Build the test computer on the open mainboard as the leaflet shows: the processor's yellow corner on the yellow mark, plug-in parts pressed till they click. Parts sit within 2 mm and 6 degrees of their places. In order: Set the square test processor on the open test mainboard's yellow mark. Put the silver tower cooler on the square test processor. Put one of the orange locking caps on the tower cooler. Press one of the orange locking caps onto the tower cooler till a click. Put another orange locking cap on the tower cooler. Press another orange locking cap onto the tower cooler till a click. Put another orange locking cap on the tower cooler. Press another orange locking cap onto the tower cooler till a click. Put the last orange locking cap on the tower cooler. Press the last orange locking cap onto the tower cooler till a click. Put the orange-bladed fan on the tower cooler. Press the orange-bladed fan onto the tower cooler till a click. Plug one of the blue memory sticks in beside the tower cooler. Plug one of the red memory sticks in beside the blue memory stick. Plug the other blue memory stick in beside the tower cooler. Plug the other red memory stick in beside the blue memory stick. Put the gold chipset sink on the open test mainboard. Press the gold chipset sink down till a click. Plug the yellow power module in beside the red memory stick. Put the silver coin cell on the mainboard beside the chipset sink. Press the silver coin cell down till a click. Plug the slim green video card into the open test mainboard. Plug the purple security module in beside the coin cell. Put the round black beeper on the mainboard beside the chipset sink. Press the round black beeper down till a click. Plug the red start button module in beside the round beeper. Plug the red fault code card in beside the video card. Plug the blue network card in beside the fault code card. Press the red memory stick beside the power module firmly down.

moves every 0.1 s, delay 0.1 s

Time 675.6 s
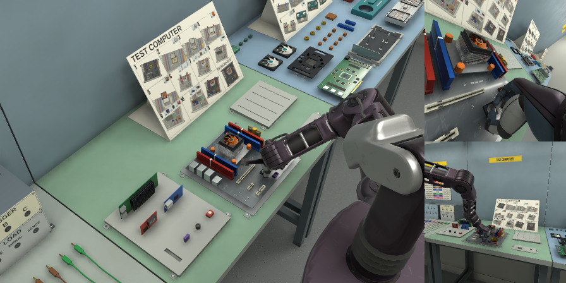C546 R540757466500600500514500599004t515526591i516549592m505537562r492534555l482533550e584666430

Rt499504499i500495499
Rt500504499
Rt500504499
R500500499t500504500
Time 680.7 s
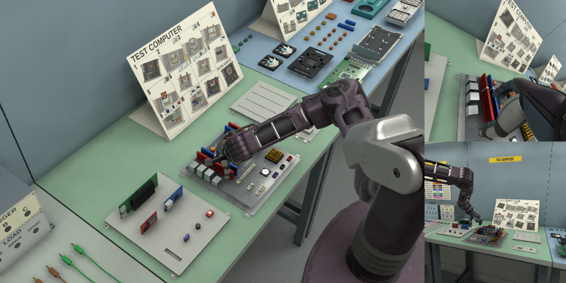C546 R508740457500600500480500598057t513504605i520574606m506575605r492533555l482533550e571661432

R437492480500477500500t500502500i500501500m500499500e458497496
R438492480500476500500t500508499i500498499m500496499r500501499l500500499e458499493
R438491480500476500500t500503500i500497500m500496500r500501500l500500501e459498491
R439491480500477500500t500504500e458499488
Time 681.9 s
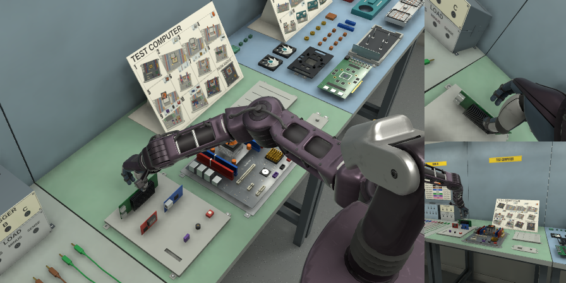C546 R449737439500600500421500561031t513517604i520562605m505561605r492534555l482533550e528663420

R501499499
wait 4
R501500499
hold
hold
hold
R501507498
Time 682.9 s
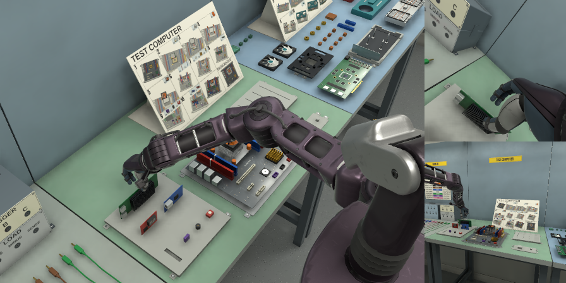C546 R450737439500600500421500562031t513517604i520562605m505561605r492534555l482533550e529663420

R501514497
R501519497
R500518498
R500516498
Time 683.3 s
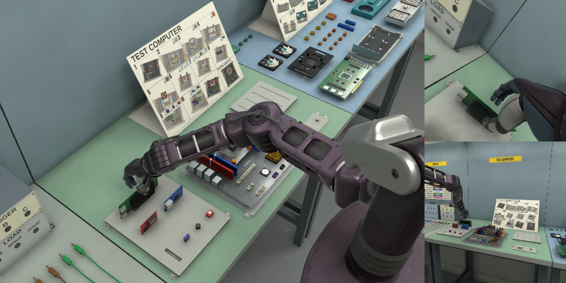C546 R450742439500600500421500562031t513517604i520562605m505561605r492534555l482533550e528666419

R500512499
R500506499
hold
hold
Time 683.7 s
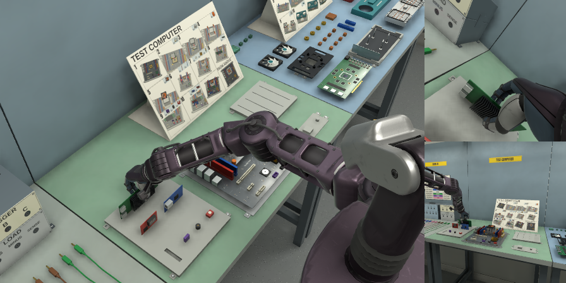C546 R450748439500600500421500562031t513517604i520562605m505561605r492534555l482533550e527670416

Rt500505500i500495500m500495500
hold
Rt500505500i500495500m500495500
Rt500504500i500494500m500495500
Rt500504500i500495500m500495500
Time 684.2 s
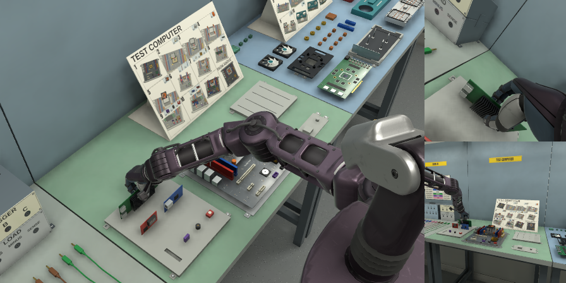C546 R450748439500600500421500562022t513522604i520557605m505557605r492534555l482533550e527670416

Rt500504500i500494500m500495500
Rt500504500i500494500m500495500
Rt500504500i500499500m500500499
Rt500504500i500500499m500501499
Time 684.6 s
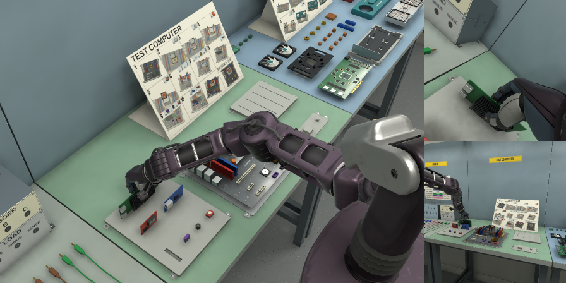C546 R450748439500600500421500562014t513526604i520553606m506553606r492534555l482533550e527670416

Rt500504498i499495498m500496498
Rt501512496i499489497m499491497r500500498l500500498
Rt502518492i498485495m499487495l501500498
Rt502520492m499487495r500500497
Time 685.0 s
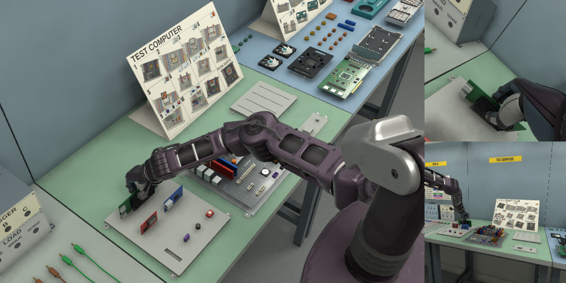C546 R450748439500600500421500562011t513528604i520552606m506552605r492534555l482533550e527670416

R501495498m499489495l501500498
R502488498r500500498
R504475499r499500498l500500498
R509465501t502521491r499500498l500500498e512472515
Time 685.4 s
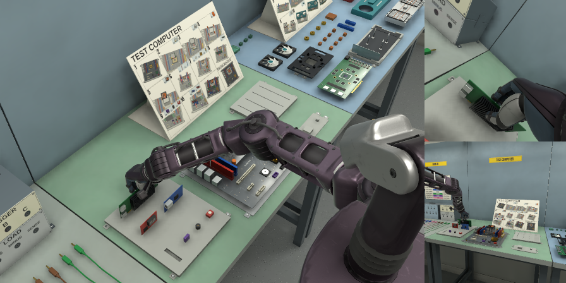C546 R450747439500600500421500562009t513528604i520550605m505550605r492534552l483533548e527669417

R525462507500500499500e528470523
R543466512m500490496r500500498l500500498e543471527
R556477516
R563486518500500500500
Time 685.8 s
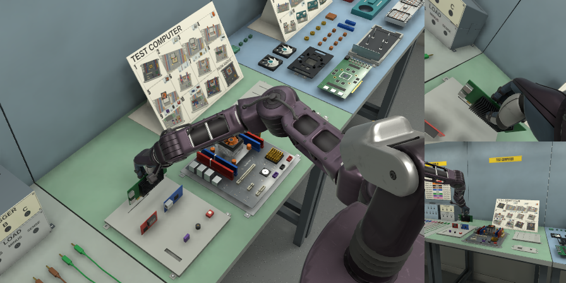C546 R459733442500600500421500562009t513528604i520550605m504550605r491534550l482533545e539658426

R565495518r500501498l500501499
R564498518
R565499519e561494504
R566499519e558492500
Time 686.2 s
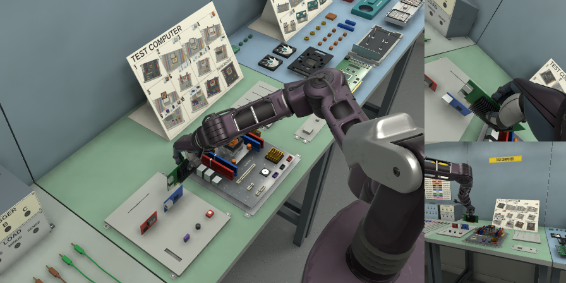C546 R482729449500600500421500562009t513528604i520550605m505551605r492534548l482533544e564654433

R565499519m500489495r500501499l500501499
R563501518
R558507516
R550516514
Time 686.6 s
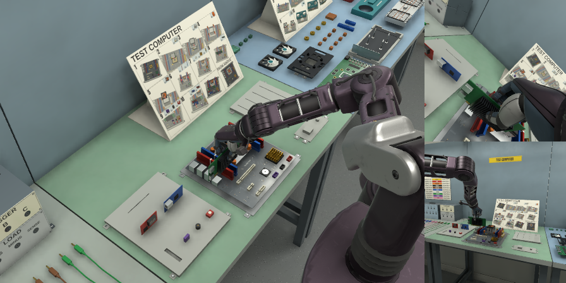C546 R512729458500600500421500562009t513528604i521550605m506551605r492536547l482535543e588652431

R532523509
R514525504
R503517500
hold
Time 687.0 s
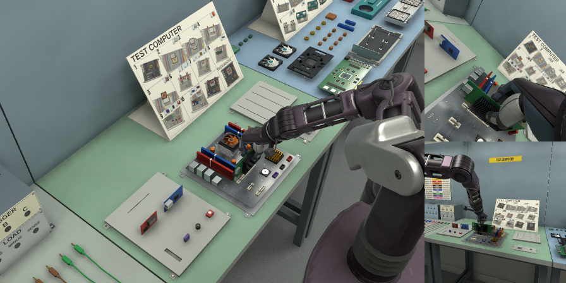C546 R527738463500600500421500562009t513528604i521550605m506551605r492536547l482535543e596654429

hold
hold
hold
R499499499
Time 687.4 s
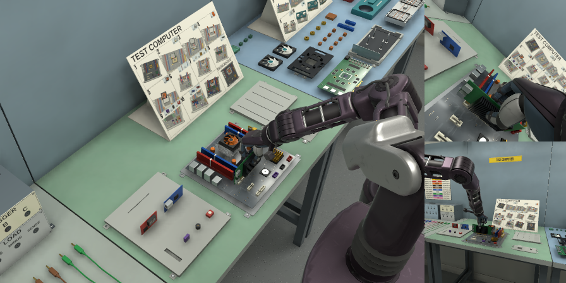C546 R527739463500600500421500562009t513528604i521550605m506551605r492536547l482535543e595655429

R498499499
R498499498
hold
Rt504521492
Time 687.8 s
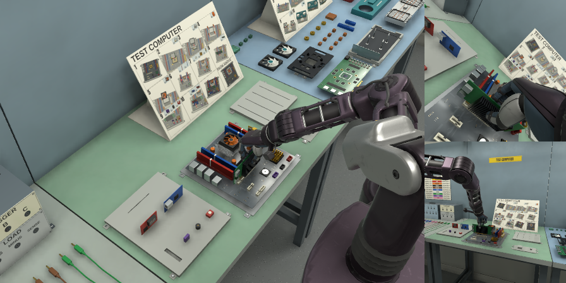C546 R527739463500600500421500562009t513528604i521550605m506551605r492536547l482535543e595655429

hold
hold
R499501500502502499500
R499502501503504498500
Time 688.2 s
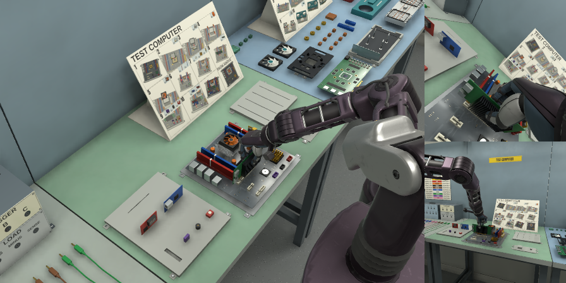C546 R527739463500600500421500562009t513528604i521550605m506550605r492536547l482535543e595655429

R499503500502503498500
R499504499
R499504499
R500504499
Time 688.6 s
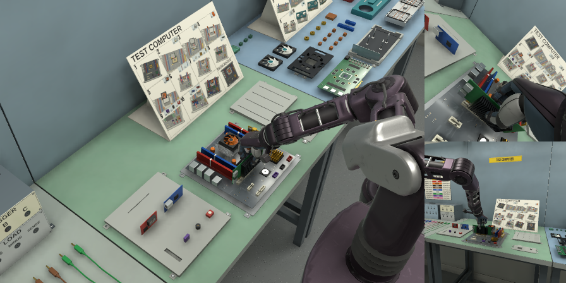C546 R527741463503600503424500565009t514528604i521550605m506550605r492536547l482535543e594656429

R500504498
R500503498
R500502498
hold
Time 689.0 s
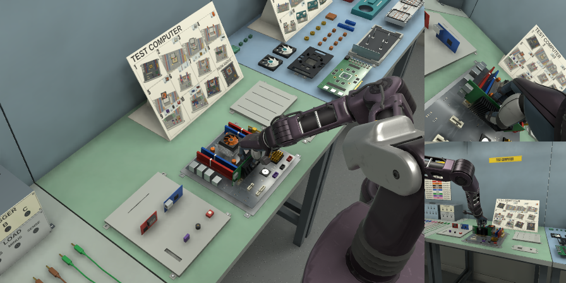C546 R527743463503600503424500565009t513528604i521550605m506550605r492536547l482535543e593657429

hold
R499497499
R500494498
R500494498
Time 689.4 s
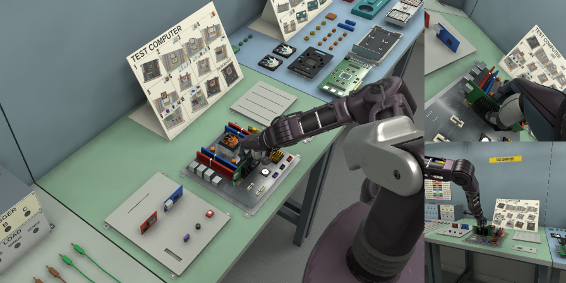C546 R527743463503600503424500565009t513528604i521550605m506550605r492536547l482535543e593657429

R500494499
R500495499501500499500
R500497499502499499500
R500498499
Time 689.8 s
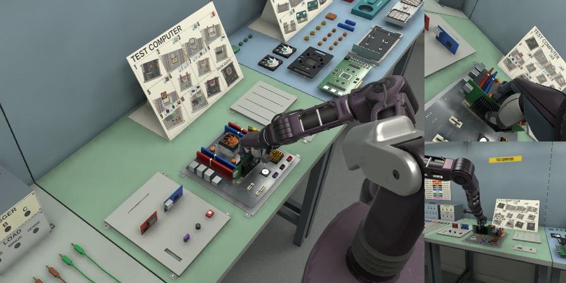C546 R527741463503600503424500565009t514528604i521550605m506550605r492536547l482535543e594656429

hold
hold
hold
R499501499500499499500
R499502499500498499500
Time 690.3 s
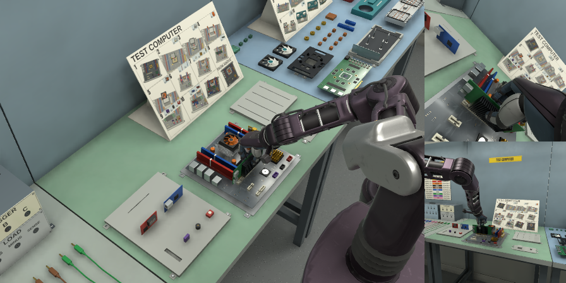C546 R527740463504600504423500564009t514528604i521550605m506550605r492536547l482535543e594656429

R499502499501498500500
R500502499
R500502499
R500502499
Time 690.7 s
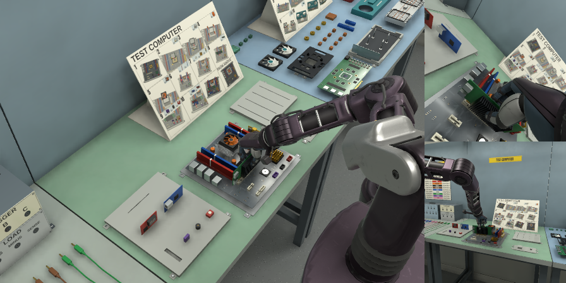C546 R527741463504600505422500562009t514528604i521550605m506550605r492536547l482535543e594657429

R499503499
R499503498
R499502498t502522491i497488496
hold
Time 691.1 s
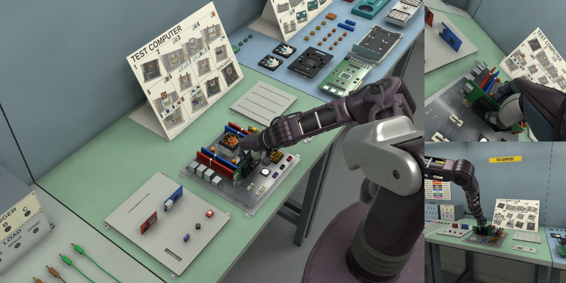C546 R527743463504600505422500562009t514528604i521550605m506550605r492536547l482535543e593657429

hold
R500499499
hold
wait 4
R500502499t505533481i497482491m498484491r500500501
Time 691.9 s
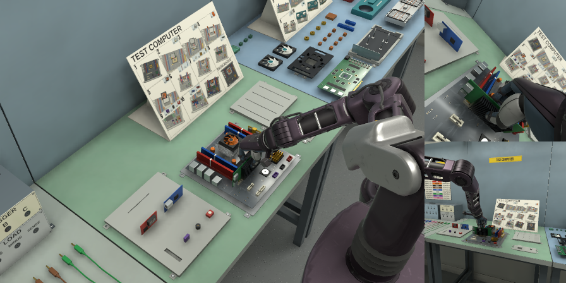C546 R527743463504600505422500562009t513528604i519550606m506550605r492536547l482535543e593658429

R500504499t508544467i496474486m498477485
R500505499t508545466
R500507499t508545465i497473485m496476485r500501499
R501509499
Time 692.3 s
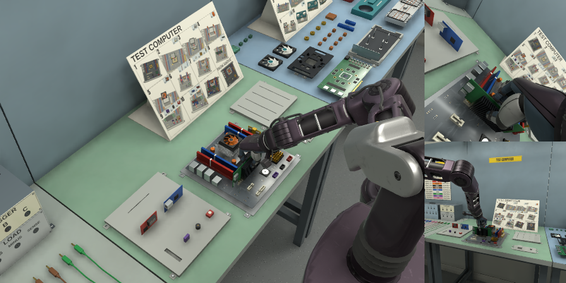C546 R527744463503600505422499562008t513529604i519549605m505550605r492536548l482535543e593658429

R501511500
R501513500
R501515500
R501517500t509544467i495473485m498475484
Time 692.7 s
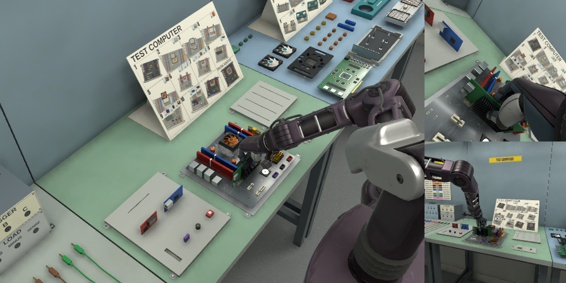C546 R526744463502600506422498562007t512529603i519549605m505550605r492536547l482535543e592659429

R501519501
hold
hold
Rm498477486
R502516499
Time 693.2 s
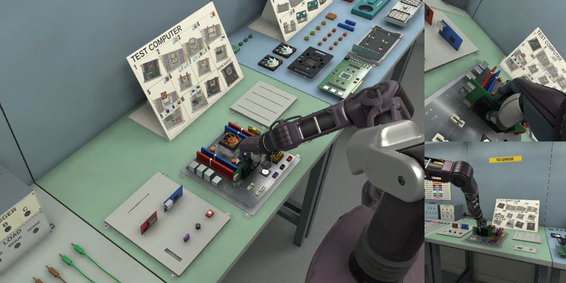C546 R526745463502600506422498562007t512528604i520548605m505548603r492536547l482535543e591659429

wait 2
R502511499
R502506499
R501501499
R501496498
